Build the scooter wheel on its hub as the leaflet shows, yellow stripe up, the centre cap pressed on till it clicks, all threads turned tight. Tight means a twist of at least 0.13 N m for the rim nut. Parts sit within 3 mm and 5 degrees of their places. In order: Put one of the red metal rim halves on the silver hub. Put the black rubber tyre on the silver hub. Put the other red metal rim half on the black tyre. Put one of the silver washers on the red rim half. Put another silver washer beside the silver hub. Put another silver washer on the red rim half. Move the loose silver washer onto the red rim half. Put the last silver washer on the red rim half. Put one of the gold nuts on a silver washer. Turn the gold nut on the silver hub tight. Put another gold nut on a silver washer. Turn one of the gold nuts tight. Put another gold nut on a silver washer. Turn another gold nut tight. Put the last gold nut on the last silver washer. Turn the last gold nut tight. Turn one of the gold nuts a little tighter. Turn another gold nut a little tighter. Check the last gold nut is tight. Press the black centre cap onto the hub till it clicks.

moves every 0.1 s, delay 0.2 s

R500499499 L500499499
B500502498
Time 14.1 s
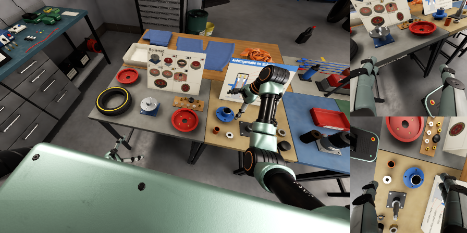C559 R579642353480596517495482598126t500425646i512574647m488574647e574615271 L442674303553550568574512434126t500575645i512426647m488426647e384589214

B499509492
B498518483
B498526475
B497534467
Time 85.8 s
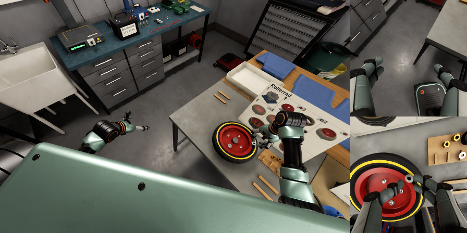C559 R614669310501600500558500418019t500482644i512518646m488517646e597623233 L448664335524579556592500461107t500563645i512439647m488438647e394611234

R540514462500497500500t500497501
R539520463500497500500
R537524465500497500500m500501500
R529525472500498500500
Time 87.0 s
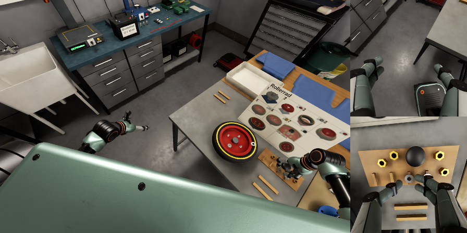C559 R647690280500600500565500424025t500478645i512520646m488521647e617606210 L448664335524579556592500461107t500563645i512439647m488438647e394612234

hold
hold
R498499500
hold
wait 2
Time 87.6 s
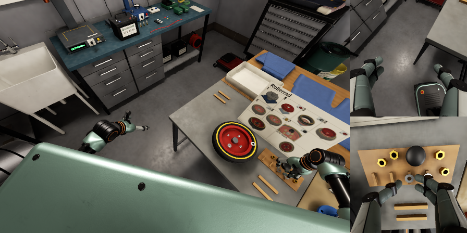C559 R647690280500600500565500424026t500478645i512520646m488521647e617607210 L448664335524579556592500461107t500563645i512439647m488438647e394612234

R499504499
R499509499
R499510499
R499509500
R499508500
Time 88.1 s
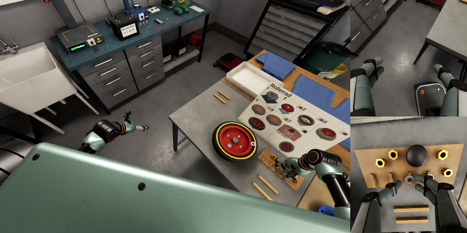C559 R647692280500600500565500424026t500478645i512520646m488521647e616608211 L448664335524579556592500461107t500563645i512439647m488438647e394612234

R500505499
R500502499
hold
Ri500501500m500501500
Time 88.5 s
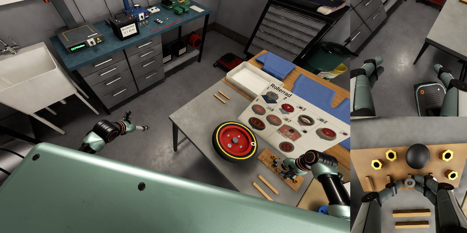C559 R647696280500600500565500424026t500478645i512520646m488520646e614610212 L448664335524579556592500461107t500563645i512439647m488438647e394612234

hold
Rt500504500i500496500m500496500
hold
R500500499500501500500t500504500
Rt500504500i500495500m500495500
R500500499500501500500t500504500i500495500m500495500
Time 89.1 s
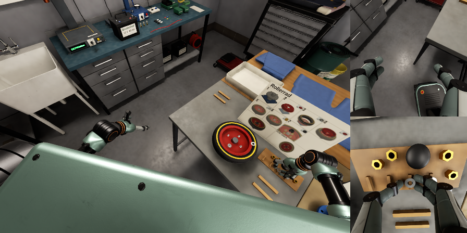C559 R647696280500600500564500423020t500481645i512518646m488518646e614610213 L448664335524579556592500461107t500563645i512439647m488438647e394612234

R500500499500502500500t500504500i500495500
R499499499t500502499i500498499m500498499
R497491501500499500500t500508497i500495498m500495498
R493481505500498500500t500513494i500491496m500491496
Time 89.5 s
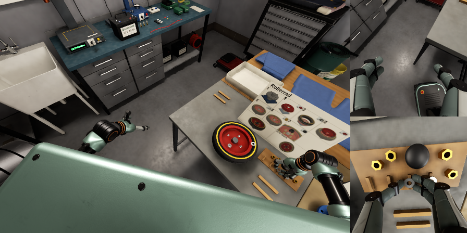C559 R647695280500600500563500422016t500482646i512515647m488515647e614610213 L448664335524579556592500461107t500563645i512439647m488438647e394612234

R483470515t500514494m500490496
R472464525500501500500i500490497m500489496
R464465532500502500500i500491497
R460469535500503500500t500511496
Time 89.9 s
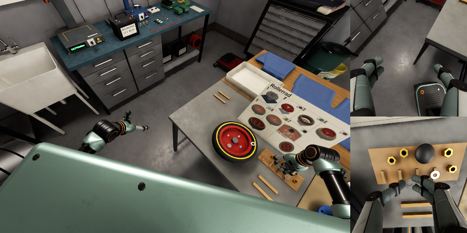C559 R641686285500600500564500423012t500485644i512514646m488515646e615609212 L448664335524579556592500461107t500563645i512439647m488438647e393612234

R460474536500504500500
R459477538500503501500
R458483538500503501500
R457487538500503500500
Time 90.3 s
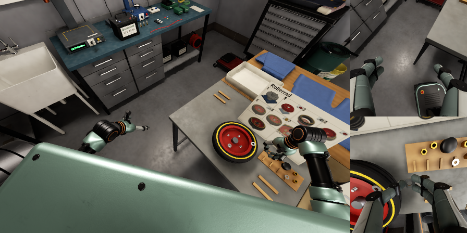C559 R624673300500600500560500420011t500485644i512513646m488514646e609616221 L448664335524579556592500461107t500563645i512439647m488438647e394612234

R457494538500503500500
R458502537500503500500
R465513530
R477520520500501500500
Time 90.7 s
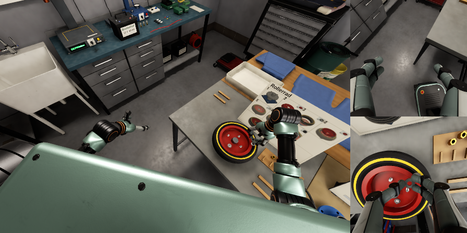C559 R606669317500600500556500417011t500485645i512513646m488514646e591625239 L448664335524579556592500461107t500563645i512439647m488438647e394612234

R489519509
R496515502
R500509499
hold
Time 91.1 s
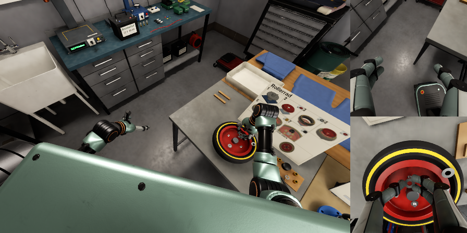C559 R597677325500600499555500416011t500485645i512513646m488514646e578626248 L448664335524579556592500461107t500563645i512439647m488438647e394611233

R500500499
hold
hold
hold
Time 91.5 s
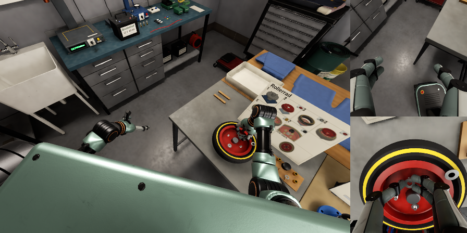C559 R596679325500600500555500416011t500485645i512513646m488514646e577626249 L448664335524579556592500461107t500563645i512439647m488438647e394611234

hold
hold
R501499498
hold
R501499499
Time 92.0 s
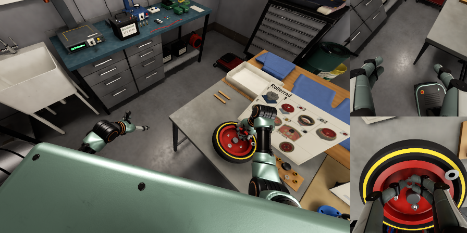C559 R597679325500600500555500416011t500485645i512513646m488514646e577626249 L448664335524579556592500461107t500563645i512439647m488438647e394611234

hold
hold
hold
R500501499
R500503498i500490496
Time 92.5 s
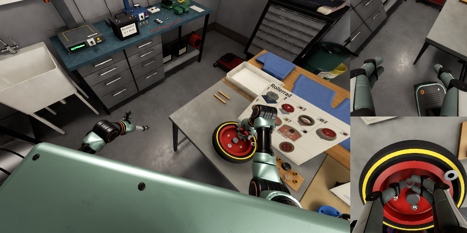C559 R597679325500600500555500416011t500485645i512513646m488514646e577626248 L448664335524579556592500461107t500563645i512439647m488438647e394611234

R500503498
R501502499
hold
R500501499
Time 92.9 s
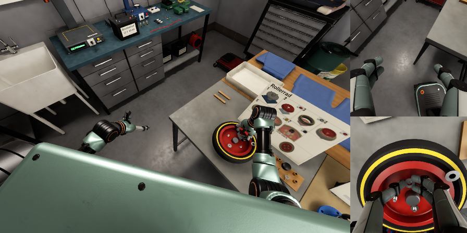C559 R597680325500600500555500416011t500485645i512513646m488513646e577626248 L448664335524579556592500461107t500563645i512439647m488438647e394611234

hold
hold
R500499499
hold
hold
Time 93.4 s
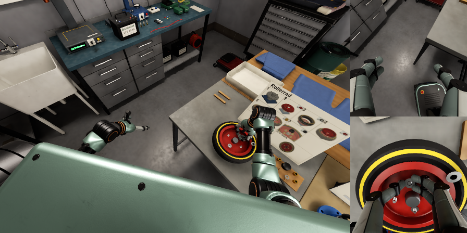C559 R597681325500600500555500416011t500485645i512513646m488513646e577626248 L448664335524579556592500461107t500563645i512439647m488438647e394611234

R500500499t500506498i500495498m500495498
R500501499t500501500i500499500m500500501
R500500499500499500500t500499500i500502500m500502500
Rt500497500i500503500m500503500
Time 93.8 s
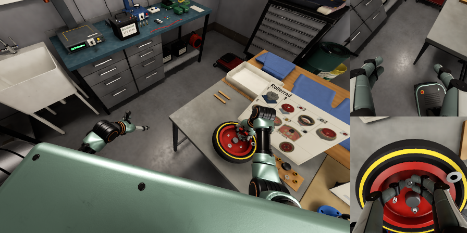C559 R597681325500600500555500416012t500484645i512514646m488514646e577626248 L448664335524579556592500461107t500563645i512439647m488438647e394611234

R500500499500499500500t500497500i500504500m500504500
R501498499500498500500t500496500i500504500m500504500
R501493498500496500500i500504500
R502488497500491499500i500503500m500503500
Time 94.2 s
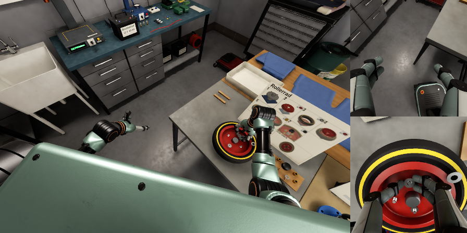C559 R597681325500600500556500417018t500482645i512517646m488517646e577626248 L448664335524579556592500461107t500563645i512439647m488438647e394612234

R502488496500475498500t500499500
R503489496499459498500t500499500
R503490496498451498500i500501500
R504491495498449498500
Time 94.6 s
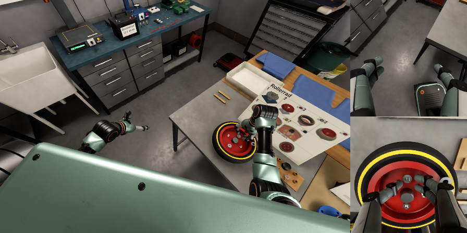C559 R598677324502600500577498436024t500479645i512520646m488520646e577627248 L448664335524579556592500461107t500563645i512439647m488438647e394612234

R504492494497450499500
R504492494497450499500
R505492494497449499500
R505493494496449498500
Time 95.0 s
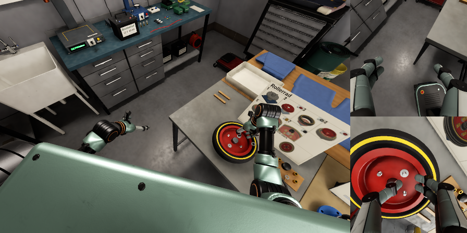C559 R599673322505600498600495508025t500478645i512521646m488520646e578627247 L448664335524579556592500461107t500563645i512439647m488438647e394611234

R505494494495449498500
R505494493495450499500
R505494493494450499500
R506495493494449499500
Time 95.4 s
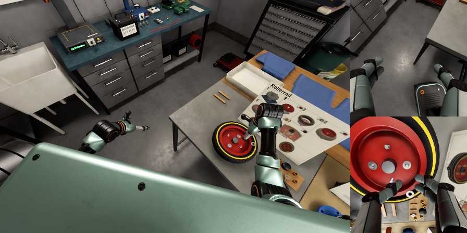C559 R602670320509600497566496575025t500478645i512521646m488520646e578627246 L448664335524579556592500461107t500563645i512439647m488438647e394612234

R506495492494450500500
R506495492493450500500
R506496493492450499500
R506496492492449499500
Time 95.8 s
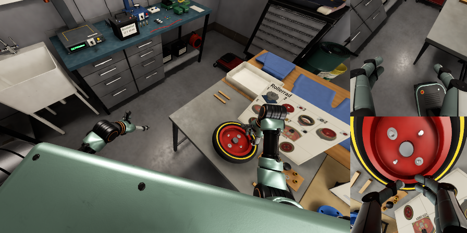C559 R604668317512599497495504600025t500478645i512521646m488520646e580627243 L448664335524579556592500461107t500563645i512439647m488438647e394612234

R506497492492449500500
R506498492491451500500
R505498493492459500500
R504499494494467500500
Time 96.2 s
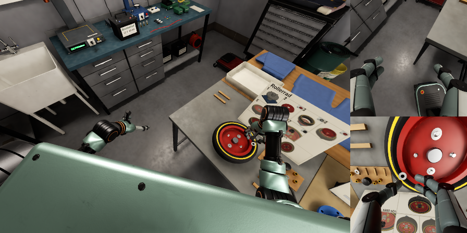C559 R607667314516599495427515567025t500478645i512521646m488520646e581627241 L448664335524579556592500461107t500563645i512439647m488438647e394612234

R504502494496478500500
R504504494498489500500
R503503496499496500500
hold
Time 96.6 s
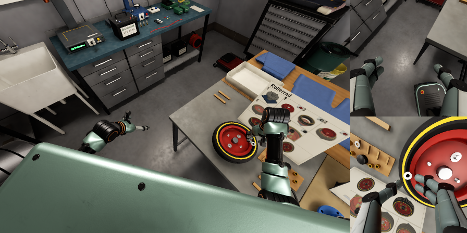C559 R609668312518598495406519529025t500478645i512521646m488520646e582628239 L448664335524579556592500461107t500563645i512439647m488438647e394612234

R500500500
R500500500500500500500
R500499499
hold
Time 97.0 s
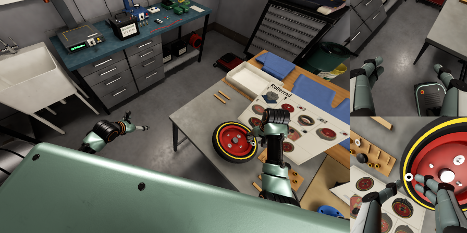C559 R610669312519598494406519527025t500478645i512521646m488520646e582628239 L448664335524579556592500461107t500563645i512439647m488438647e394612234

Rt500499500m500501500
Rt500492503i500508503m500508503
Rt500478505i500525505m500525505
Rt500458503i500537503m500537503
Rt500459499i500544498m500544498
Rt500467495i500532495m500532495
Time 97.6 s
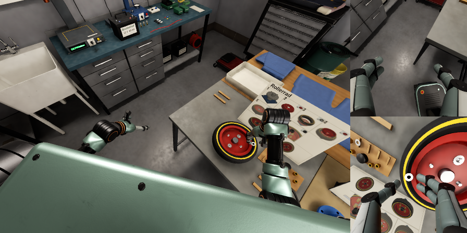C559 R610669311518598494406519527042t500470648i512529649m488529650e583628239 L448664335524579556592500461107t500563645i512439647m488438647e394612234

Rt500482495
hold
Ri500503499m500503499
Rt500504500i500496500m500497500
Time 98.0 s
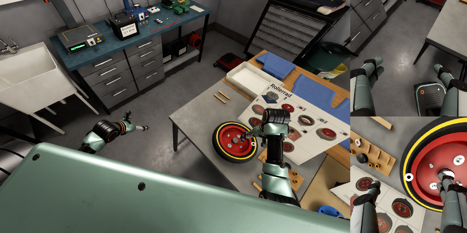C559 R610669311519598494406519527126t500427646i512571648m488571648e583628239 L448664335524579556592500461107t500563645i512439647m488438647e394612234

Rt500513500i500488500m500488500
hold
Rt500511499i500490499m500490499
Rt500507500i500489500m500490500
